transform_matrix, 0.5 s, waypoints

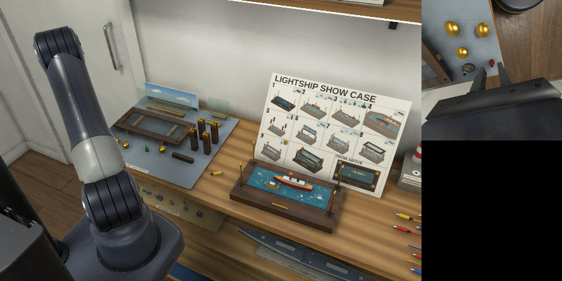R 372 420 61, 0 0 -100, -100 -1 0, 28. Base. Camera -265 -458 877, 65 39 -66, 47 -88 -6
matrix: 0.015 -1.000 0.000 0.372 -1.000 -0.015 0.001 0.420 -0.001 0.000 -1.000 0.061; gripper: 0.028
base: 0.000 0.000 0.000

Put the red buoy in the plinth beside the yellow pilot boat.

matrix: 0.015 -1.000 0.000 0.372 -1.000 -0.015 0.002 0.420 -0.002 -0.001 -1.000 0.040
base: 0.000 0.000 0.001
